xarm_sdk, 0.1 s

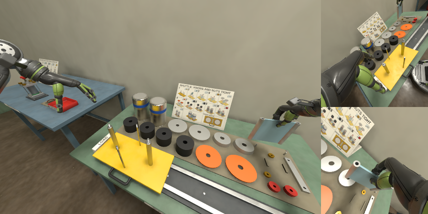R 507 -588 239, 1 0 -100, 97 -24 1, 2, tips 15 38 124, 23 55 126, 7 55 125, -10 42 56, -22 41 51. L 474 334 374, -19 -15 -97, -64 77 1, 96, tips 15 12 123, 21 -106 124, 4 -106 125, -13 -107 122, -28 -104 102. Base. Head 0 34. Camera 111 -1 612, 82 0 -57, 0 -100 0
right.set_servo_cartesian([507.0, -588.2, 239.0, 179.3, -0.1, 75.9])
right.set_gripper_position(14)
right.move_thumb(15.2, 38.2, 124.1)
right.move_index(23.4, 54.7, 125.5)
right.move_middle(6.8, 54.8, 125.2)
right.move_ring(-9.9, 42.2, 56.2)
right.move_little(-21.7, 40.9, 51.0)
left.set_servo_cartesian([474.3, 333.9, 374.4, 179.7, -13.8, -140.1])
left.set_gripper_position(850)
left.move_thumb(15.0, 12.0, 123.1)
left.move_index(21.1, -105.7, 124.2)
left.move_middle(4.0, -106.2, 125.3)
left.move_ring(-12.6, -106.9, 121.5)
left.move_little(-28.1, -104.4, 102.2)
base.move(0.0, 0.0, 0.0)
head.move(0.1, 34.4)

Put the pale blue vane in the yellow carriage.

right.set_servo_cartesian([502.9, -536.0, 253.5, 179.4, -0.1, 81.4])
right.set_gripper_position(0)
right.move_thumb(16.2, 49.8, 120.0)
right.move_index(22.2, 48.6, 123.3)
right.move_middle(6.2, 48.7, 122.3)
right.move_ring(-10.1, 42.4, 56.2)
right.move_little(-21.2, 40.9, 50.9)
left.set_servo_cartesian([474.3, 334.0, 374.4, 179.8, -13.8, -140.1])
head.move(0.2, 34.4)
